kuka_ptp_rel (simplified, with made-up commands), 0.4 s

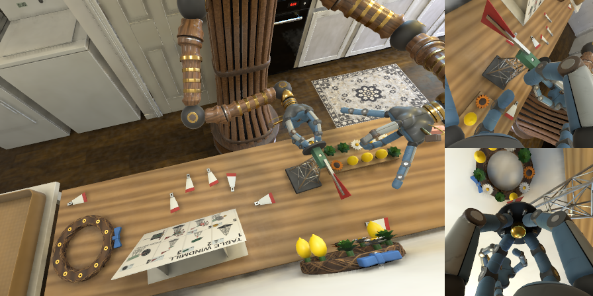R joints 25 51 -106 119 -41 -94 -32, 673 84 1037, 100 6 -1, -6 90 -42, 34, tips 0 -27 178, 24 -2 179, 2 26 179, -27 1 178. L joints 53 71 -69 86 111 -81 124, 760 202 1112, 4 -76 -64, 5 -64 77, 30, tips 0 24 163, 146 0 158, 0 -25 163, -146 0 157. Torso joints 333. Base. Camera 989 -268 1754, -47 2 -88, 20 98 -9

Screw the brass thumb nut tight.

R: PTP_REL {A1 0.23, A2 -0.08, A3 -0.26, A4 0.38, A5 -0.18, A6 -0.20, A7 -0.12}
R: GRIP(23.5)
R: SET_thumb({thumb_x 0.0, thumb_y 6.5, thumb_z 0.8})
R: SET_index({index_x -6.1, index_y 2.1, index_z 0.0})
R: SET_middle({middle_x -1.6, middle_y -6.8, middle_z 0.1})
R: SET_ring({ring_x 7.0, ring_y -2.1, ring_z 0.0})
L: GRIP(29.6)
